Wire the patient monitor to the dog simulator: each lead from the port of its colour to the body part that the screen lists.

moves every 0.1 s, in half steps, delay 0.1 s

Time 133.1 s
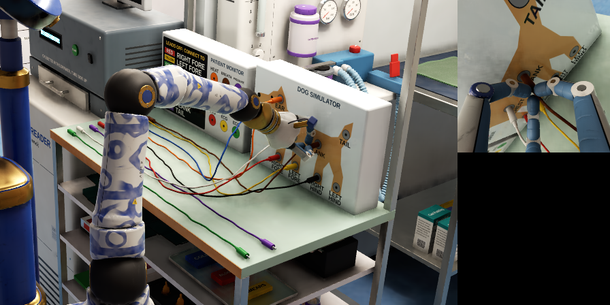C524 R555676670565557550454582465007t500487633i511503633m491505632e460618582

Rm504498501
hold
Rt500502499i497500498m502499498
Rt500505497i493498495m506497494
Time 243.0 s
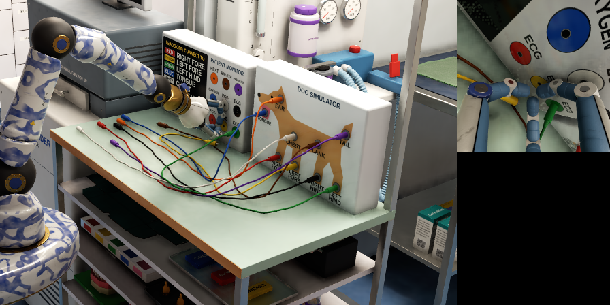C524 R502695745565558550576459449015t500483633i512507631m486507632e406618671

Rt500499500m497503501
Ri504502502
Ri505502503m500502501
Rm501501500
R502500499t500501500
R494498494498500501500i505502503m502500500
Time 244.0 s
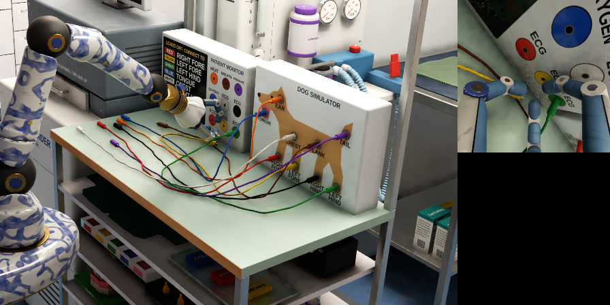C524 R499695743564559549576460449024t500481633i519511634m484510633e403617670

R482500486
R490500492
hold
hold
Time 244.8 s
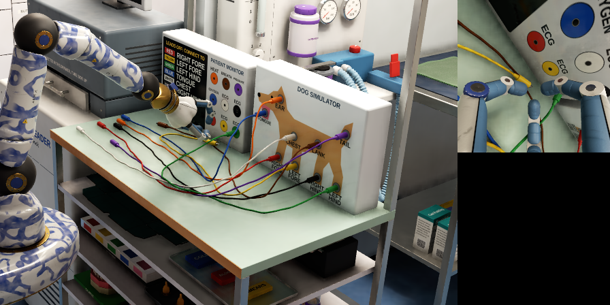C524 R492694739563561548577460450022t500481633i517510633m484510633e396615667

R446476456
R450478458501500502500
R458484467
R472488478
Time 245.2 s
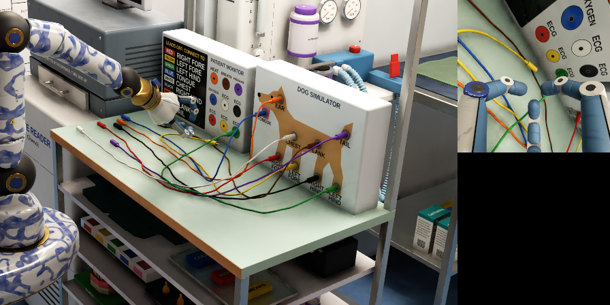C524 R481689730563561548577460450022t500481633i517510633m484510633e382614659

R488494489
hold
hold
R500500500
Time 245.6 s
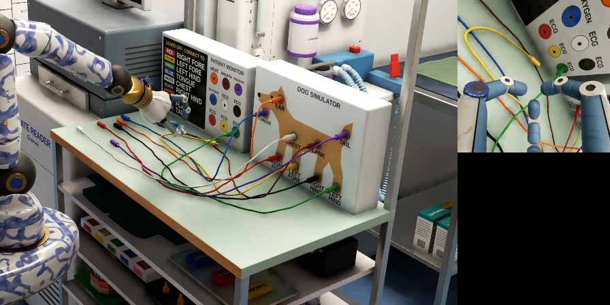C524 R477687727563561548577461450022t500481633i517510633m484510633e376614657

hold
R504500510496502500500
R509500518493506500500
R512502523491510501500
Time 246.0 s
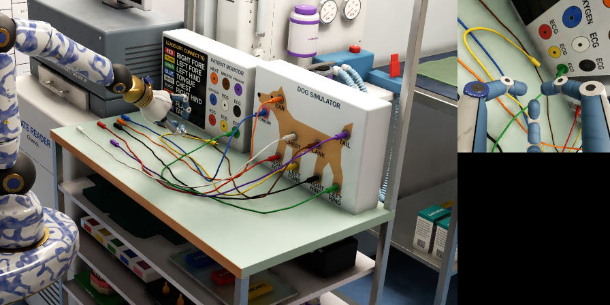C524 R478687728563563546576460450022t500481633i517510633m484510633e376614659

R510502524488510500500
R511502526488510500500
R513502528487512501500
R516504530484514501500
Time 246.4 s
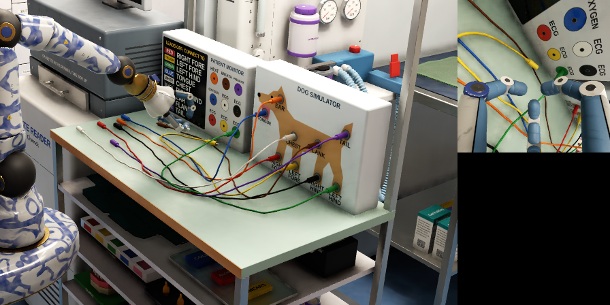C524 R480688733566566534572455447022t500481633i517510633m484510633e376614669

R518508533483516499500
R521514537478518499500e498528595
R523518540477520500500
R526524538477522500500
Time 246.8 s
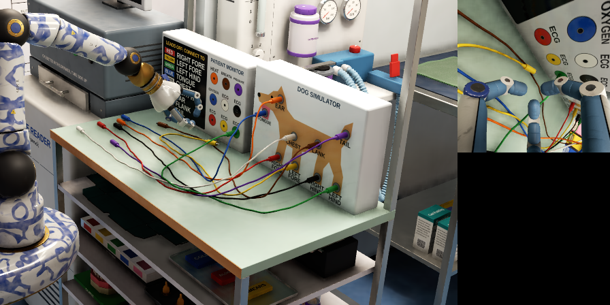C524 R485691740570570514565447446022t500481633i517510633m484510633e376619687

R522528536477520500500
R517534527482514502500
R514536519488510500500
R511530510
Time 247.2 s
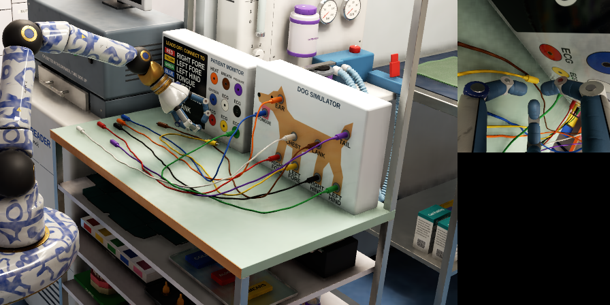C524 R489698746569572495559439446022t500481633i517510633m484510633e378630708

R504522502
R492512495500502500500
R483504496499502503500
R479500492499504506500
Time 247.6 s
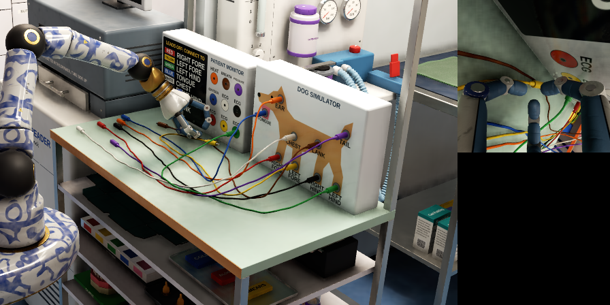C524 R489703747569572491557438446022t500481633i517510633m484510633e379634713

R478500488498508508500
R478500490498508508500
R477500493498508508500e502494492
R478500490496508509500
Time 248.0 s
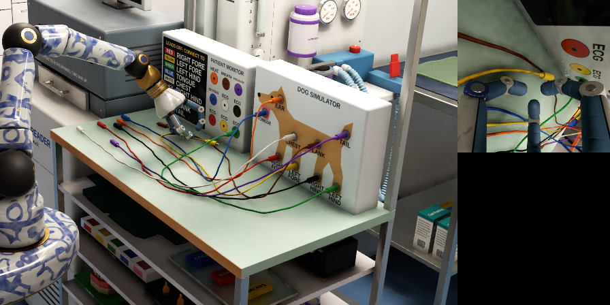C524 R484703745565575487558440444022t500481633i517510633m484510633e377633712

R478502490496508509500
R479502492498508508500
R480500491
R489488493499502503500
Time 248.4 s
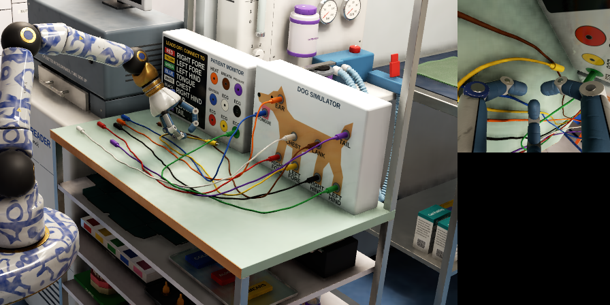C524 R479704743559579482558443442022t500481633i517510633m484510633e377632711

R494476499
R500482500
hold
R502498499
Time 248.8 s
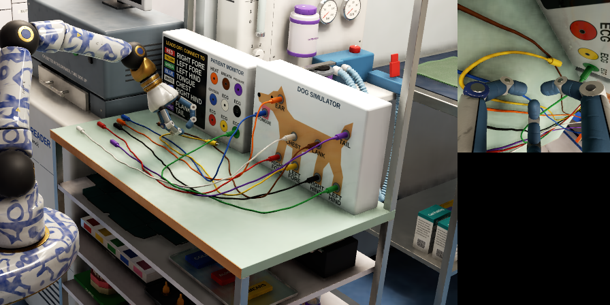C524 R478700742558579481558443442022t500481633i517510633m484510633e376631709

hold
hold
R499492503503504501500
R499484506507506500500
R497480514515510502500
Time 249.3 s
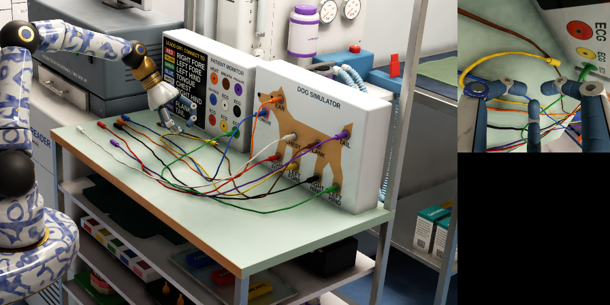C524 R478699742558580481557444440022t500481633i517510633m484510633e376631709

R494480528522516505500
R493492538525520506500
R492506543527520505500e511504507
R492518540528520504500
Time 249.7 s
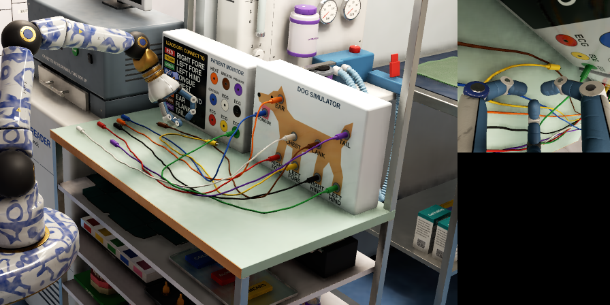C524 R476697749553584488550457425022t500481633i517510633m484510633e378631709

R494528532527520505500
R493536523521514503500
R497538514514508503500
R499532506508504502500
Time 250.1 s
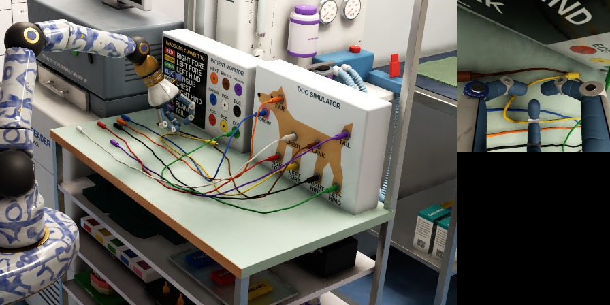C524 R474704756550587496540473413022t500481633i517510633m484510633e379632711

R500524500t500502500i498499500m502499500
R497512499500500500500t500505500i495497500m504497500
R498504501m504497500
R498502501t500505500i495497500m505497500
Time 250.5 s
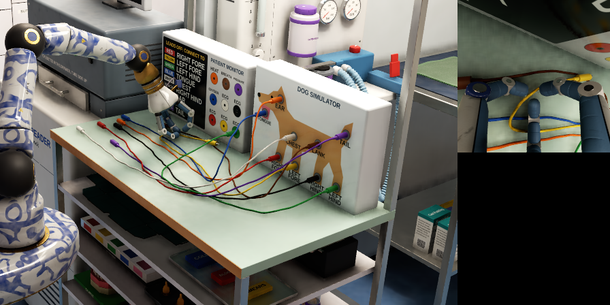C524 R474708756549587497539475412017t500484633i514508633m486508633e379634712

Rt500505500i495497500m505497500
R497500499i495497500m505497500
R497500499t500505500i495497500m505497500
Rt500505499i495497499m505497499
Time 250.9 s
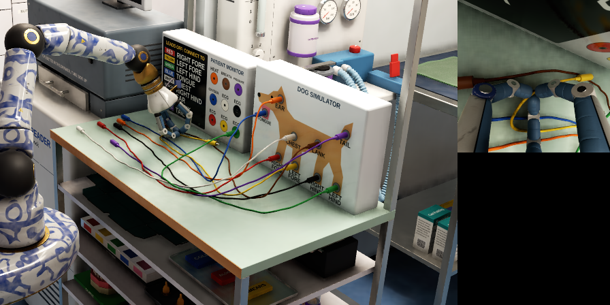C524 R474708757549587497539475412005t500490633i509505633m491505633e378634713

R499500498t500505499i495497499m505497499
R489498497500498500500t500506499i495497499m505496499
R477492498500494500500t500506499i494497499m506496499
R469490491500490500500t500502498m502498498
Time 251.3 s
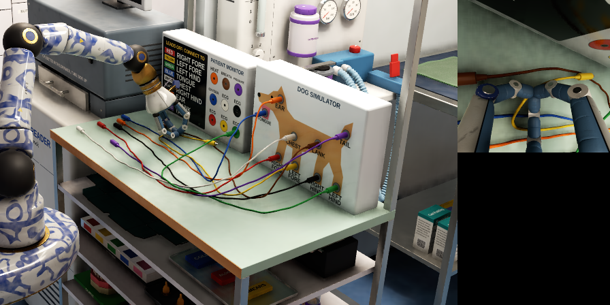C524 R472708756549587498541475412000t500492635i506503635m493505635e378633712

R465494486500484500500t500506495i494496495m507495494
R465496482500480500500t500509493i490494491m511493491e487466449
R465496482500480500500t500511492i488493489m513492489
R467498481498480501500
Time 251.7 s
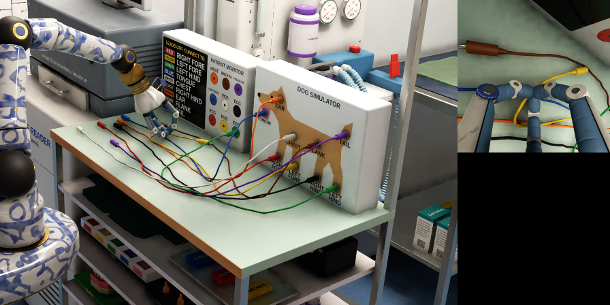C524 R464707753550587505551475418000t500492635i505503634m493505635e373627703

R466500479498482501500
R468502480501486502500
R472502482501490502500
R484500489
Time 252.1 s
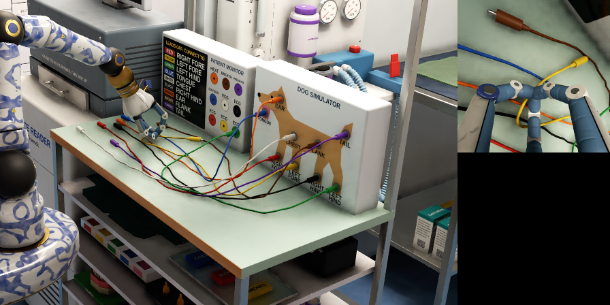C524 R457707749548587511561476425000t500492634i504502634m493505635e371622692

hold
hold
hold
hold
R500504500t500510493i491494491m512492490
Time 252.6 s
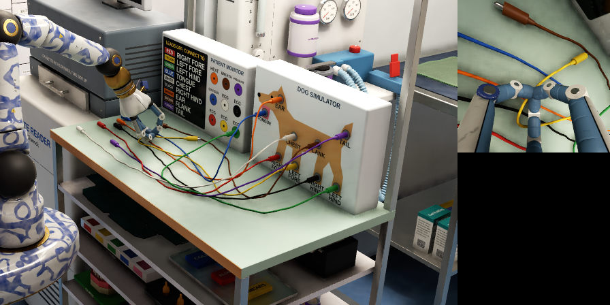C524 R456707748548587511562476426000t500492634i504502634m493505635e371621690

R499508498t500503496i498498495m505496494
R499508498t500493498i508504498m495502497
R500506500t500489498i512507499m491504498
R500504500t500488499m490505499
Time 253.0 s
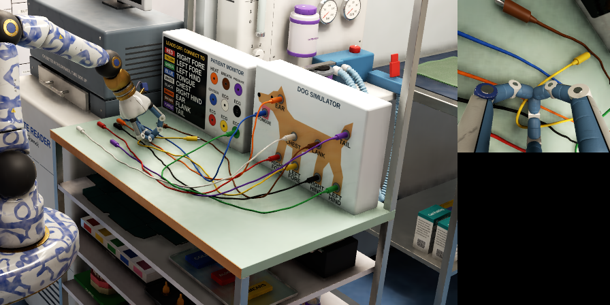C524 R456708748548587511562476426003t500489633i507504631m492505632e371621690

Rt500493500
R500498500
R502494499t500501500
R502484499t500501500m498501501
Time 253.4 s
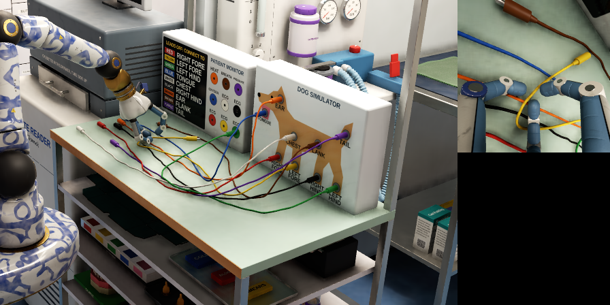C524 R456708748548587511562476426022t500480632i516509632m484509632e371621691

R500476500m500500501e505494485
R500470500e506492482
R500470500e502494485
R500482500e500498493
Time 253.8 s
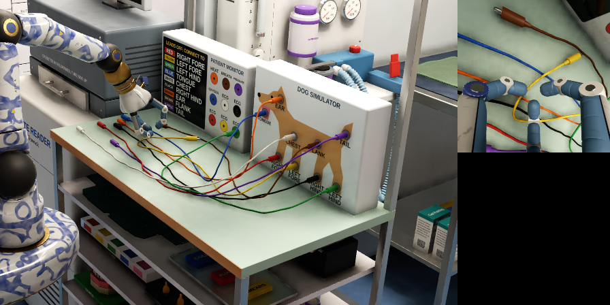C524 R456703748548587511562476426022t500481632i516509632m483510633e371620688

Re502500499
hold
hold
R507488500500502500500
R518480503500504500500
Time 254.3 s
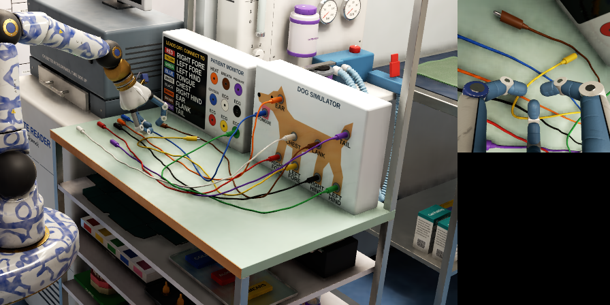C524 R456701748548587511562476425022t500481632i516509632m483510633e371619687

R538484504499508498500
R555490505499510498500
R564498507500512500500
R563506506500512500500
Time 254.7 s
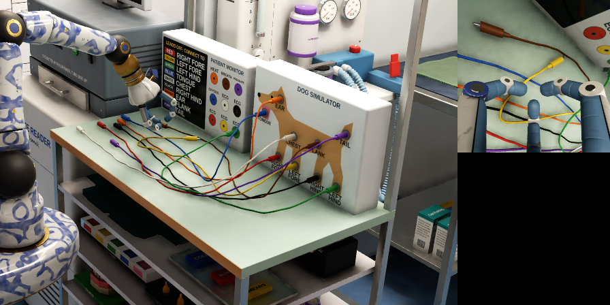C524 R464698749549587508558475422022t500481632i516509632m483510633e374621692

R550506504502508499500
R533504503502506499500
R517502501
hold
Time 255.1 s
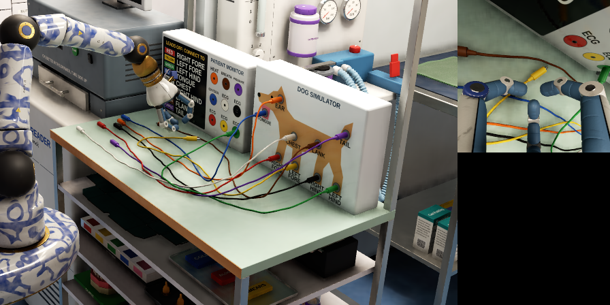C524 R475699750549587505552475418022t500481632i516509632m483510633e379626701

hold
hold
R510506501
R518516503500498500500
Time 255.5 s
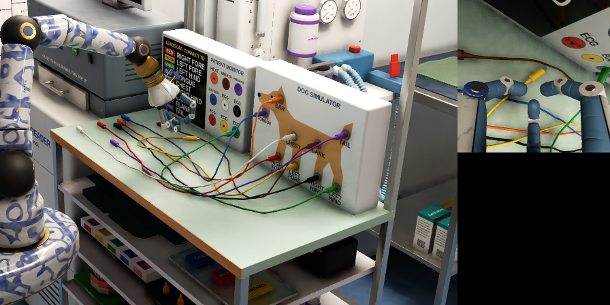C524 R475699750549587505552475418022t500481632i516509632m483510633e379626702

R522532505e520508513
R519542504500496500500
R513538501
R504528500
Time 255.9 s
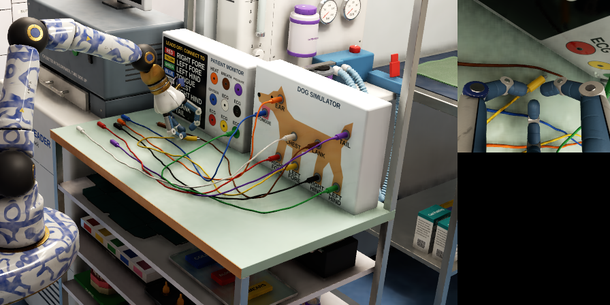C524 R480706751549587505553475419022t500481632i516509632m483510633e383628705

R499514498
Rt500502500i498499500m502498500
Rt500504500i496498500m503497500
R498506501m503497500
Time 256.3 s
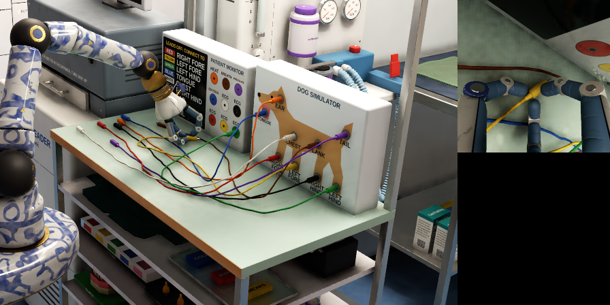C524 R480709751549587506554475419021t500482632i516510632m485510632e384629706

R497506499t500504500m504497500
Rt500504500i496497500m504498500
Rt500503501m504498500
Rt500502499i494497497m505498497
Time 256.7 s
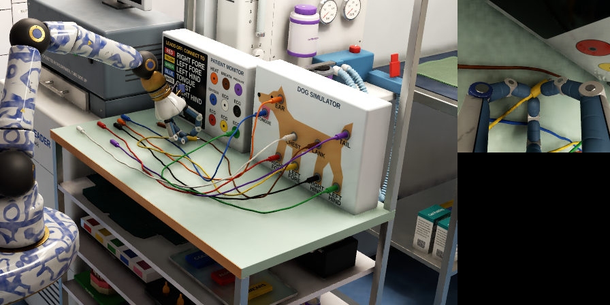C524 R480709751549587506554475419015t500487632i517509633m488507633e384629706

R498508501
R498506501t500503497i493496497m505497496
R498504501m505496496
R498502501500498500500t500504498m506495496
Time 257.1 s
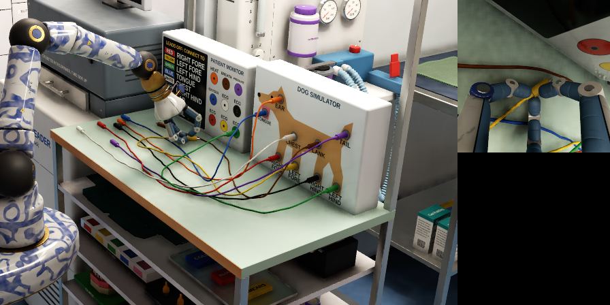C524 R480709751549587506554475419011t500488632i514508630m490507632e383629706

R498498501t500504497i498498501m507495495
R500496500t500505497m507494494
R500492500t500506497i498499501m507494495
R500486500t500506496i497499501m508494494
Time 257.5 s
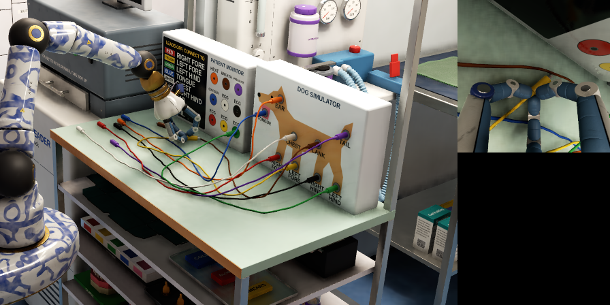C524 R479709751549587506554475420007t500489631i511506629m491505632e383628706

R500482500i493497497m509494494
R500478500t500507496i492496496m510494493
R500478500i492496495m511493492
R502480499t500508495i494497496m511492491
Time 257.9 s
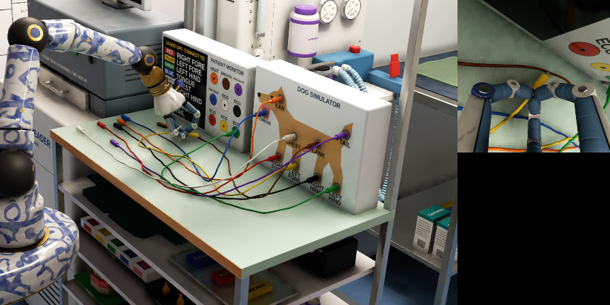C524 R479705751549587506554475420002t500490631i507504628m493506632e383628704

R502488499t500509495i494497496
R500496500t500507496i496498498m510493493
Rt500506497i498499499m508494494
Rt500504497i499500500m506494495
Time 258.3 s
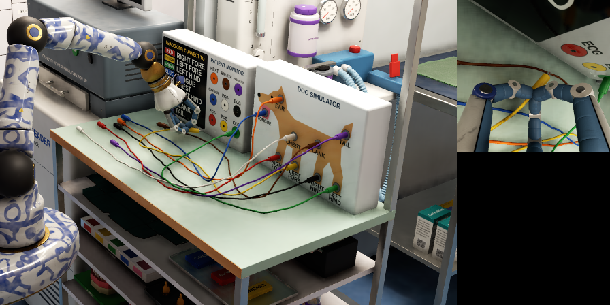C524 R480703751549587506554475420001t500491632i506503629m493506632e383627704

R499498498t500503498i501501501m504495497
R495490496500498500500t500502499i502501502m503496498
R490478492501494497500
R484466486501490494500e489474455
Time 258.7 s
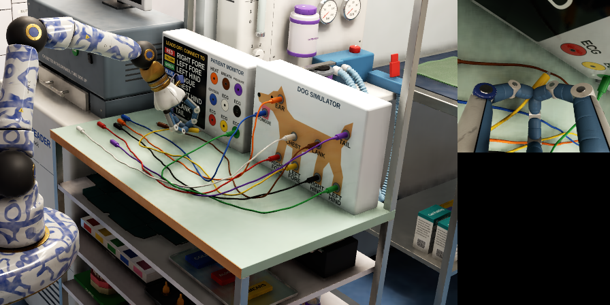C524 R479702750549587507555475420002t500491632i507504630m493506633e382627703

R480454479503486493500i501501501
R474442469503484493500t500502499i501501501m502497498
R470438460501482494500
R481452458501486494500i501501501
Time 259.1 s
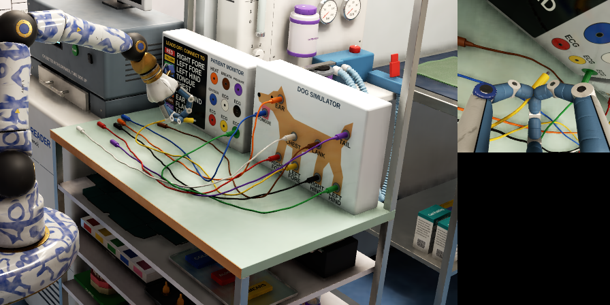C524 R475691746553584514561474426003t500490633i508504631m493506633e379620689

R493470459501490497500e535478398
R496482463499490498500t500501499i502501501e589486367
R501486464501490497500e602500368
R526504467501488494500e562508421
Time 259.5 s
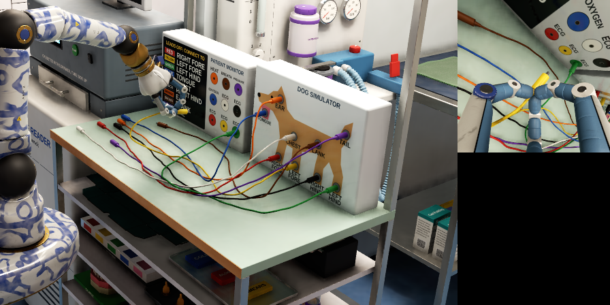C524 R472683737553582519567472432004t500490633i508505631m493506633e388614663

R550536474502486492500m502498499e529506475
R560550493503484493500e525504510
R560546512503484493500e546510516
R554540525502484492500
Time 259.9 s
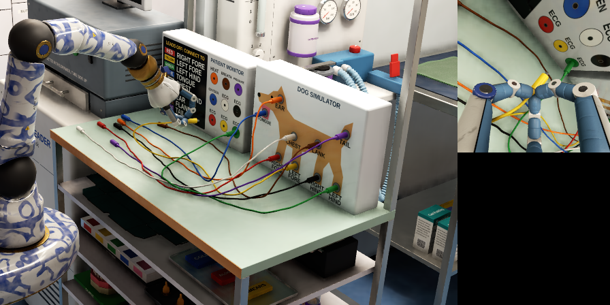C524 R481688732555579527573471438005t500490633i510505631m492506634e399616654

R550532530503486493500
R541520528501490494500
R530510521
R517504513501498497500
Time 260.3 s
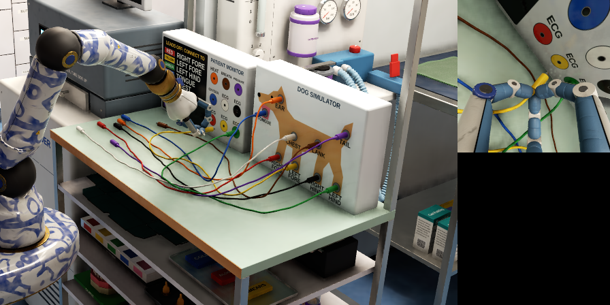C524 R492696738555577533577468445005t500490633i510506631m492506634e413620655

hold
R503498501
hold
hold
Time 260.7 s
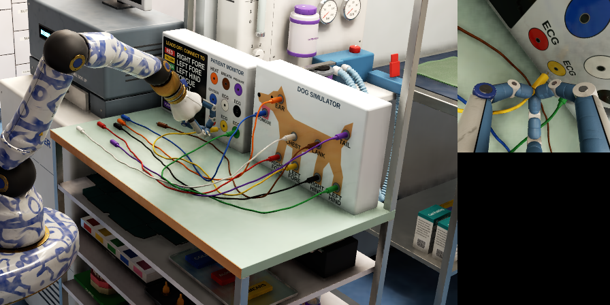C524 R494696740555576534578467446005t500490633i510506631m492506634e416621656

R503496501502498499500
R507492500502496496500
R512492500504494495500
R511494503504496495500
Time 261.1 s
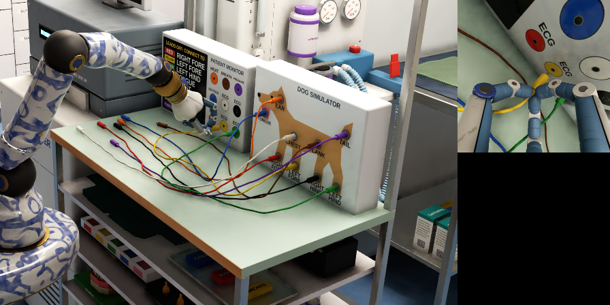C524 R496695740556575536578467447005t500490633i510506631m492506634e416621655

R509496504501498497500
R508498505
R508500505
R505500504
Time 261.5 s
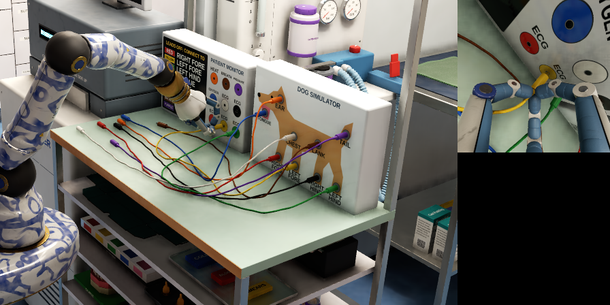C524 R498694741557573537578466448005t500490633i510505631m492506634e417622655

R505500504
R507500503
R507502503
R506504506
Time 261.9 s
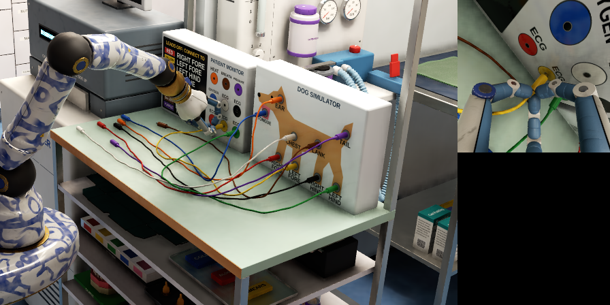C524 R498694741557573538578466448005t500489633i510506632m492505634e418622655

R504500507t500503499i499500500m503497498
R504496507i499499500m504497497
R505496504t500504498i498499499
R507500503
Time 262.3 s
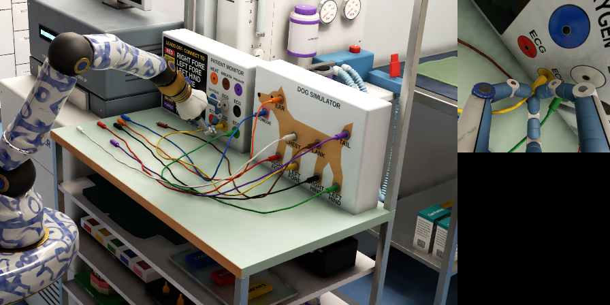C524 R498694742557573537578466448006t500488634i509505632m491505634e419623656

R507502500i499500500
Ri501500500
hold
Rt500503499
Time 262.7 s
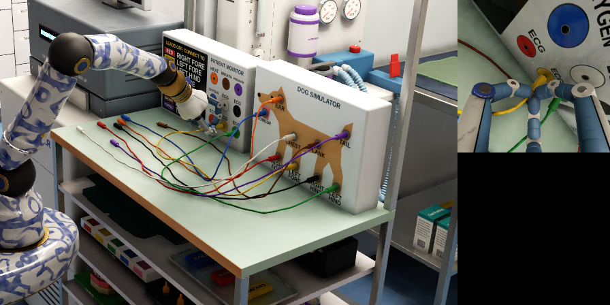C524 R499694742557573538579466448006t500489633i509505631m491506634e419623656

Rm503498498
R503500501t500501499i499500500m501499499
R500500500502500499500t500499500i500501500m499500500
R500500500504498495500t500498500i501501500m499501500
R500502500506498491500i501500500m498501500
R499506498511496484500m499501500e468484513
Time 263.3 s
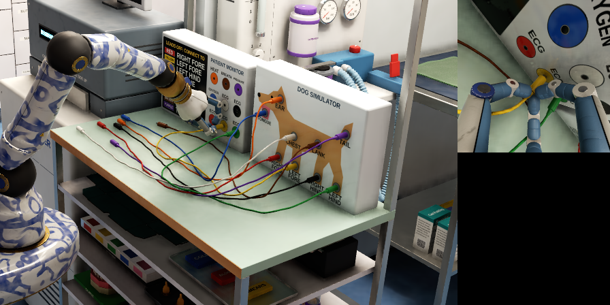C524 R499694742558571540578465448008t500487633i510506631m490506634e417622656

R498506497515492479500
R496504498513492483500i499500500e459484528
R494506499508494490500e478494514
R496506498i500501501m499500500
